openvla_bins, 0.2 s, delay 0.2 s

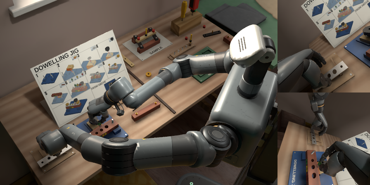R -169 120 1361, 0 64 77, -100 1 -1, 0, tips 16 35 123, 24 57 125, 6 44 64, -14 42 56. L -354 231 1328, -1 65 76, 63 60 -50, 47, tips 17 -15 124, 26 -78 125, 6 -78 125, -13 -40 66. Base. Camera 1226, 1 -65 -76

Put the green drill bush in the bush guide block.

127 132 128 128 128 128 0 128 128 128 128 128 128 128 128 128 128 128 128 128 128 128 128 128 128 125 128 128 128 128 128 128 128 128 128 128 128 128 128 128 128
